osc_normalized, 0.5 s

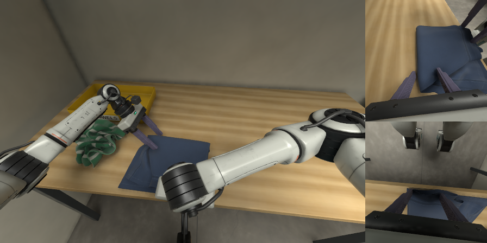R 308 11 827, 26 -2 -97, 6 100 0, 91. L 523 158 821, -9 -57 -81, -100 5 7, 70. Base. Head 6 45. Camera 151 8 1315, 71 7 -70, 10 -100 0

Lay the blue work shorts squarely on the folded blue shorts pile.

[0.011, -0.067, 0.284, 0.004, 0.057, -0.369, -0.30, 0.000, 0.000, 0.000, 0.000, 0.000, 0.000, -0.09, 0.000, 0.000, 0.000, 0.000, 0.000]
